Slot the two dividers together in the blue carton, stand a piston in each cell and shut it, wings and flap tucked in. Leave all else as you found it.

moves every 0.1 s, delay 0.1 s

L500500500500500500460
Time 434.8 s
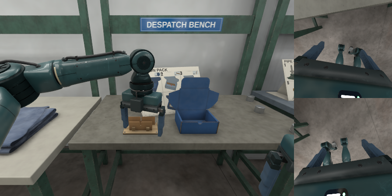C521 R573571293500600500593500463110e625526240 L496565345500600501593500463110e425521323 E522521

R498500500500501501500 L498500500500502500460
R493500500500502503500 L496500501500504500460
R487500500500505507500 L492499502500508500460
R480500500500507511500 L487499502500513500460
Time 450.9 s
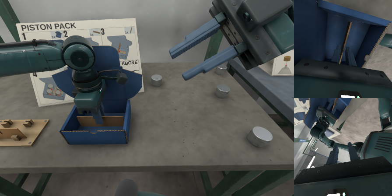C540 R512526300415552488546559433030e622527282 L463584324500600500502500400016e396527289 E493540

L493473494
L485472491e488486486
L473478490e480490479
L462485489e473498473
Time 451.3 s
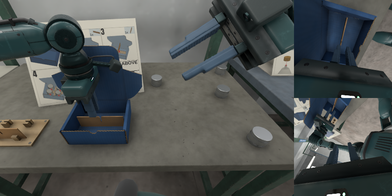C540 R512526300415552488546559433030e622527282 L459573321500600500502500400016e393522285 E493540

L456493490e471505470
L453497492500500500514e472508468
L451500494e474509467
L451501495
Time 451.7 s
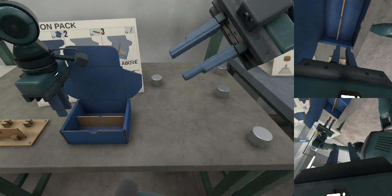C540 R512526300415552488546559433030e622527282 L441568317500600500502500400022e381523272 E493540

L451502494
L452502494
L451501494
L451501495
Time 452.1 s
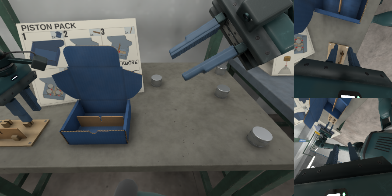C540 R512526300415552488546559433030e622527282 L419569314500600500502500400030e372528257 E493540

L453501495
L458501495
L468501496
L479500498
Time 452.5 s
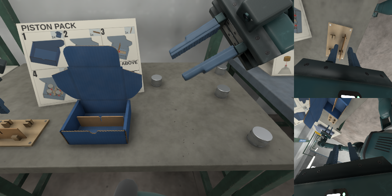C540 R512526300415552488546559433030e622527282 L399570312500600500501500400030e368533246 E493540

L490500499
L497500500
hold
hold
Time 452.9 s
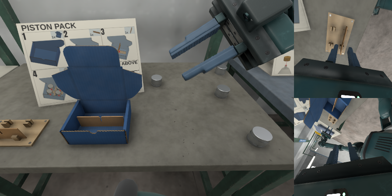C540 R512526300415552488546559433030e622527282 L393570311500600500502500400030e367533243 E493540

L501506500500500500490e500497498
L501513500
L500520499
L500524499
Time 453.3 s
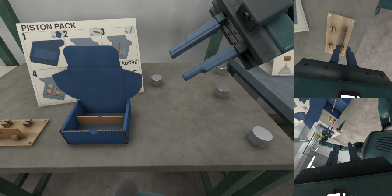C540 R512526300415552488546559433030e622527282 L393573311500600500502500400020e367533243 E493540

L500523500
L501520500
L500514500
L500508500
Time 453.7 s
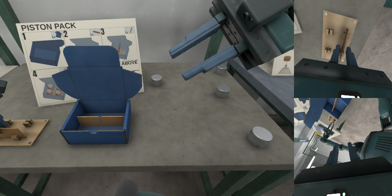C540 R512526300415552488546559433030e622527282 L393583311500600500502500400020e366536241 E493540

L500504500
hold
hold
L500499500500500500480
hold
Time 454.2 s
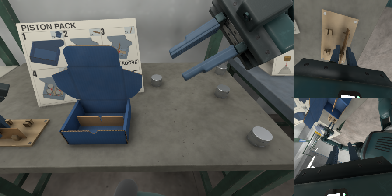C540 R512526300415552488546559433030e622527282 L393584311500600500502500400020e366536241 E493540

hold
hold
hold
hold
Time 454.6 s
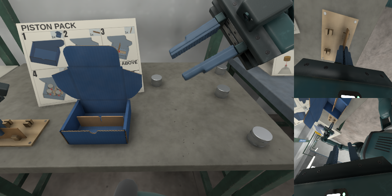C540 R512526300415552488546559433030e622527282 L393584311500600500502500400002e366536241 E493540

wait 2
L500496500
L500491500
L501482500
L503473500500500498500
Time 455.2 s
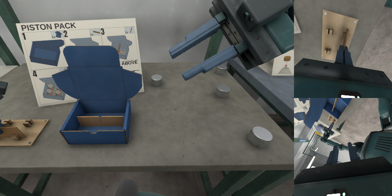C540 R512526300415552488546559433030e622527282 L393582311500600500502500400002e366536241 E493540

L507468501500500494500
L512466500500500490500
L517468500500500487500
L522472500500500484500
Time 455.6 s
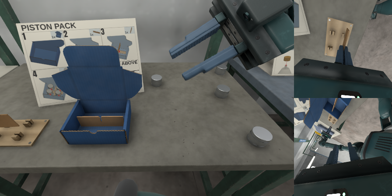C540 R512526300415552488546559433030e622527282 L396569311509600500502500400002e367533242 E493540

L524478500500500481500
R499501500500500500490 L524483500500500481500
R494503501498501501500 L523488500500500481500
R487506503495503502500 L523492500500500481500e499501495
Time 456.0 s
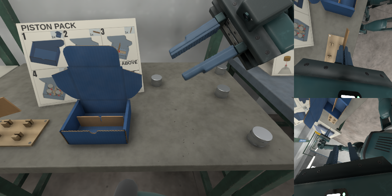C540 R511526300415552488546559433026e622527282 L406559311534594500501500400002e367533243 E493540

R477512506491505503500 L522494500500500481500
R469516507488506505500 L522493500501500482500
R464519508486507506500 L523493500501500482500
R462520509485508506500 L523493500500500481500
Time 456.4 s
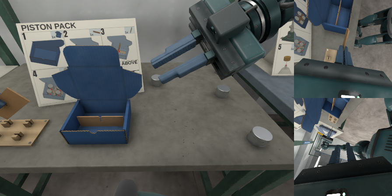C540 R502531302412546487539552424020e618527288 L416555311559581501501500400002e366534241 E493540

R461520510484509506500e480498523 L522492500500499481500
R462519510485509507500e478497522 L521492500500499482500
R462519510485509507500 L521492499500500482500
R462520510485509506500 L522492499500500481500
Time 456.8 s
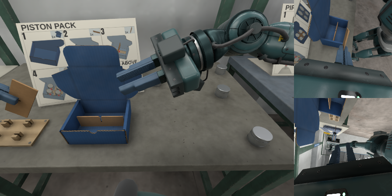C540 R485539306407535489524535410020e609527298 L426552311579561501502500400002e366536239 E493540

R461519510485508506500 L521492500501500481500
R461517509486508506500 L519492500501500482500
R468513507489507505500 L515493500500500486500
R474508504492505504500 L511495500500500490500
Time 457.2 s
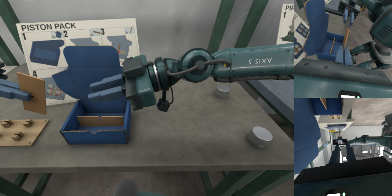C540 R468548310403524493511515402020e595526308 L436549311593537501501500400002e366539238 E493540

R478506502493504503500 L511496500500500491500
R478505502493504502500 L510496500500500492500
R480503502494504502500 L508496500500500493500e501519501
R484503501496503502500 L506498499500500494500e502522502
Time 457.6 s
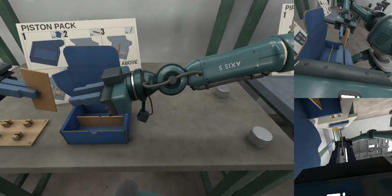C540 R457551311402519497504504400020e584522313 L441546311597523501501500400002e366541238 E493540

R491502500
L501499500
hold
hold
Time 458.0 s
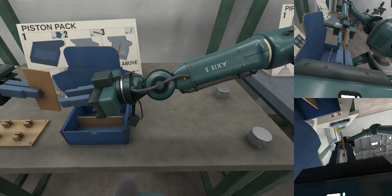C540 R453552311402517499501500400020e578520314 L442546311598518501501500400002e366547239 E493540

R498502500499500500500
R495503501
R491504501499500501500
R487505501
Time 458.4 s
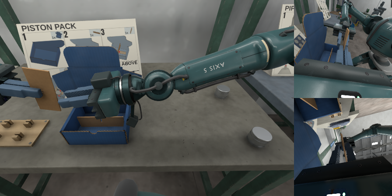C540 R452553311402517499501499400020e577520315 L442546311598518501501500400002e366547239 E493540

R484505500
R483504500
R487503499
R493501500
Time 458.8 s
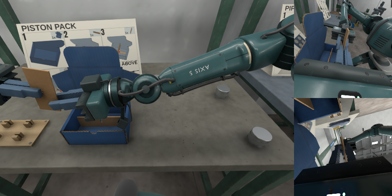C540 R445555311401516499501499400020e570521317 L442546311598518501501500400002e366547239 E493540

R497500500
hold
hold
R500500500500500500480
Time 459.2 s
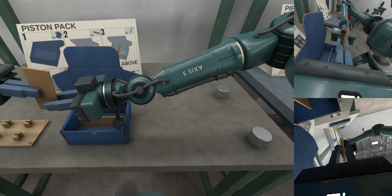C540 R443555311401516499501499400020e568521317 L442546311598518501501500400002e366547239 E493540

hold
hold
hold
hold
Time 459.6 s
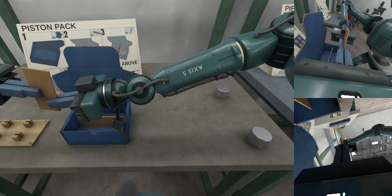C540 R443555311401516499501499400002e568521317 L442546311598518501501500400002e366547239 E493540

hold
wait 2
L500500500500500499514
hold
hold
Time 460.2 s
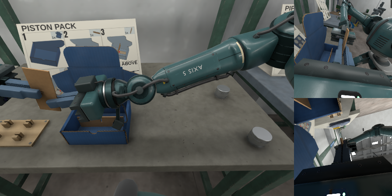C540 R443555311401517499501499400002e568521317 L442546311599517501501500400013e366547239 E493540

hold
L497500500
L493499500
L486497500500500501500
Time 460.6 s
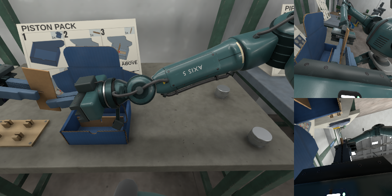C540 R443555311401516499501499400002e568521317 L441546311599517501501500400016e366547239 E493540

L478496500
R500500501501499499500 L474496500500500504500
R501500501503498498500 L474497502500500508500
R503501500505496495500 L477498503500500512500
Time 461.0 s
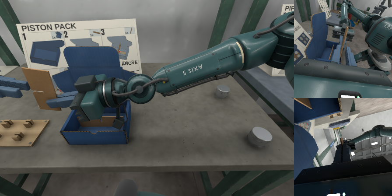C540 R443555311402517498502500400002e568521317 L432545311598521501501500400016e366546237 E493540

R504501500508493492500 L479499504500500515500
R504501501510492490500 L480501505500500517514
R505502502511491489500 L480501506499500518500
R506501501511491489500 L480500505499500518500
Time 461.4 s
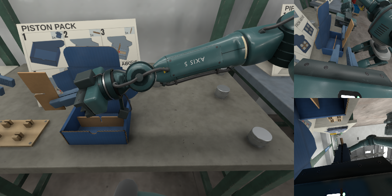C540 R445556312405530491513512402002e569520317 L422544313590543501501500400026e366545240 E493540

R506501501511491489500 L480499505500501518500
R506501501512490489500 L479499505500501519500
R506502502512490489500 L479500505500500519500
R506502502511491489500 L479500505500500518500
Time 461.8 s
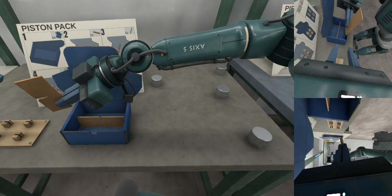C540 R448556312414548484531525408002e569520317 L413544315574567500501500400030e367542247 E493540

R506501502511491489500 L478499505500500518500
R506501502511491488500 L478499505500500518500
R506501502512491488500 L480499505500500517500
R506502502512490489500 L483499504500500514500e503487506
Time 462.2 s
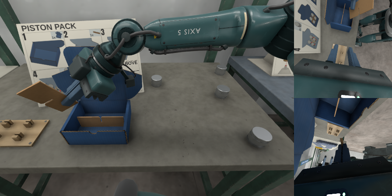C540 R450557313426565483548533419002e566516316 L403544317554584501501500400030e369539253 E493540

R506501503511490489500 L488499503500500510500e501484499
R507501503511491489500 L493499501500500506500
R507501503512491489500 L497500500
R507502504512491489500
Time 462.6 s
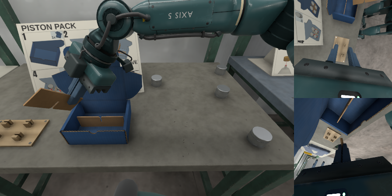C540 R453557314440579486565537433002e561510314 L399543318542591500501500400030e370534254 E493540

R506501505511491488500e485485493
R506502505511491488500e484485492
R506504506512490489500
R506505508512490489500
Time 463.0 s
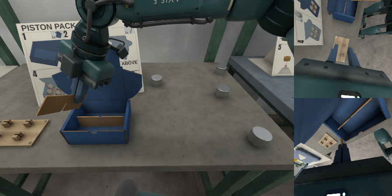C540 R456558317457590493580535450002e555504311 L399543318542591500501500400030e370534254 E493540

R506505509511491489500
R506506509511491489500
R506506510512491489500
R505506509512491489500
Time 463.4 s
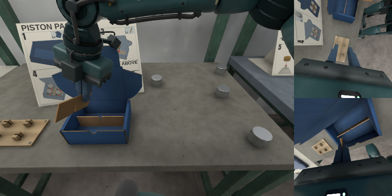C540 R459560321473596504591527469002e549501309 L399543318542591500501500400030e370534254 E493540

R505505509511491489500
R505505510512491489500
R506505510512491489500
R505506510511491489500
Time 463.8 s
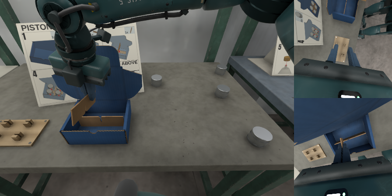C540 R461563325487597519598516486002e542498306 L399543318542591500501500400030e370534254 E493540

R504508510511491489500
R502508508509492491500
R502507506506495494500
R501504504504498497500
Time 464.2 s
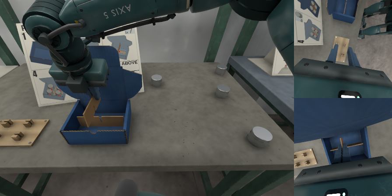C540 R463566329498595532600502500002e537497304 L399543318542591500501500400030e370534254 E493540

R500502501
hold
hold
R500501501
R500503502
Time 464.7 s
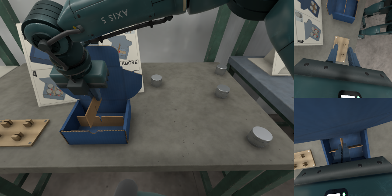C540 R463567329500594535600500501002e535497303 L399543318542591500501500400030e370534254 E493540

R501506503
R501508504
R500509504e498502501
R500511503e497502501
